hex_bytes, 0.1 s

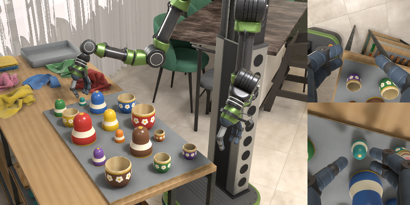R -366 897 1789, 1 100 0, 63 -1 78, 33, tips 0 -26 146, 12 25 147, -12 25 147. L 271 803 1199, 0 100 0, -74 0 -68, 50, tips 0 35 146, 12 -33 147, -12 -33 147. Base. Camera 977, 0 47 88, 100 0 0

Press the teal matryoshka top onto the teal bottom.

8047FE87B800800800BC3800800800800800800800800800800800800800800800990800800800800800800800800800800800800
